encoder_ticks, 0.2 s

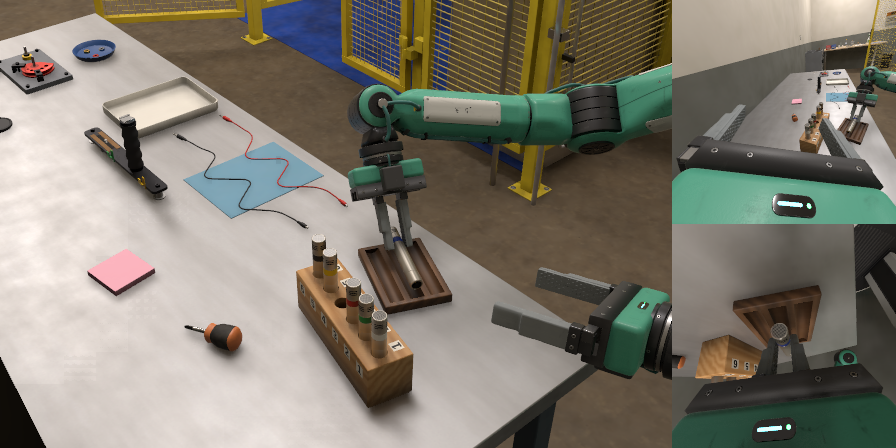R joints 54 18 -36 60 -101 101 93, 690 -131 53, -26 58 -77, -91 -41 0, 19. L joints 16 -1 24 143 45 -83 140, 524 270 308, 92 -39 -7, -39 -86 -32, 110. Torso joints 665. Camera 595 925 874, 14 -79 -60, -99 -16 -2
2662,2250,1640,2726,900,3202,3105,19,2225,2035,2316,3679,2556,1106,3640,110,665

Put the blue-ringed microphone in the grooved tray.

2656,2247,1636,2715,896,3190,3093,0,2225,2035,2316,3679,2556,1106,3640,110,665
